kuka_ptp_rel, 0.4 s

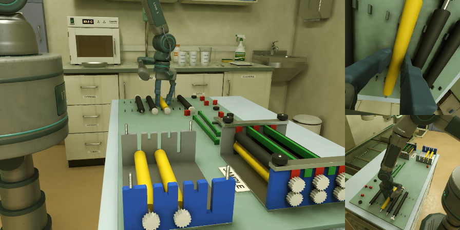R joints -20 56 102 4 26 -70, 519 185 22, -8 0 -100, -100 6 8, 24. Torso joints 283. Base. Camera 296 -905 296, 24 93 -28, 97 -25 1

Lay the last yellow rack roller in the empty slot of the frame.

PTP_REL {A1 0.03, A2 -1.89, A3 1.06, A4 -0.13, A5 0.79, A6 0.11}
GRIP(0.4)
